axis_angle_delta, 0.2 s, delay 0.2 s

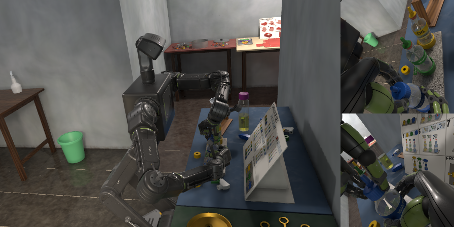R 314 -75 909, -51 79 -35, 84 55 0, 47, tips 15 14 125, 24 75 125, 6 76 125, -10 43 56, -22 42 51. L 307 -71 971, 0 0 -100, 55 -84 0, 28, tips 18 -25 124, 23 -68 126, 5 -67 125, -10 -43 56, -22 -42 51. Base. Camera 408 -1219 1642, -22 89 -41, 98 19 -11

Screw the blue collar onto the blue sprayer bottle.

right position: -0.1 0.0 0.0; rotation: 0.05 -0.18 0.98 0.4; gripper: 3.4; thumb: 0.0 -0.1 0.0; index: 0.0 0.1 0.0; middle: 0.0 0.1 0.0; ring: 0.0 0.0 0.0; little: 0.1 -0.1 0.0
left position: 0.1 0.0 -0.1; rotation: 0.13 -0.96 -0.25 0.4; gripper: 1.5; thumb: 0.0 0.1 0.0; index: 0.0 -0.1 0.0; middle: 0.0 -0.1 0.0; ring: 0.0 0.0 0.0; little: 0.0 0.0 0.0
base: 0.0 0.0 0.0
